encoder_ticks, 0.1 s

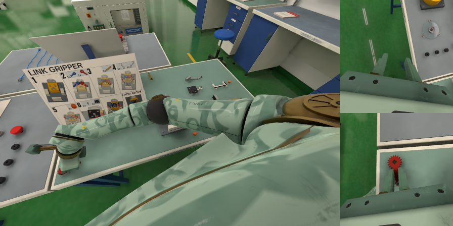R joints 66 -17 -88 61 -133 61 -25, 401 268 28, 5 55 -83, 100 -8 0, 12. L joints 106 119 -89 126 -144 103 26, 279 597 230, 29 36 -89, 79 -61 1, 44. Torso joints 355. Base. Camera 120 -36 529, 47 -29 -83, -52 -85 0
2793,1854,1050,2739,537,2741,1764,12,3248,3401,1034,3483,414,3221,2347,44,355,0,0,2048

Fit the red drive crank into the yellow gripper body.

2828,1869,1072,2800,513,2803,1794,0,3248,3401,1037,3483,415,3224,2345,44,354,0,0,2048
